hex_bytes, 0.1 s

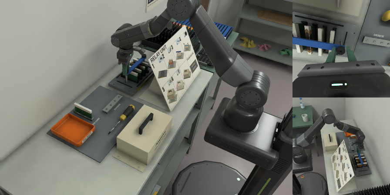R -65 829 1107, 0 100 -1, -25 -1 -97, 34. Base. Camera 934, 4 68 74, 100 -5 0

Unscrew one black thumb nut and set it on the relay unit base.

8057FF7FF7FD80780CFFF800800800
